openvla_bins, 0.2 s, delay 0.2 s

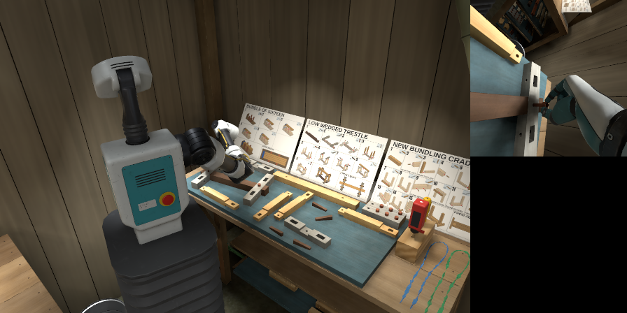R -140 41 1774, -13 63 76, -90 25 -37, 3, tips 16 34 124, 16 59 125, 7 45 63, -10 42 57, -21 42 52. Base. Camera 960, -7 -88 -47

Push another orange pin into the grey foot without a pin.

128 131 130 128 128 128 0 127 127 129 128 128 128 128 128 128 128 128 128 128 128 128 128 128 128
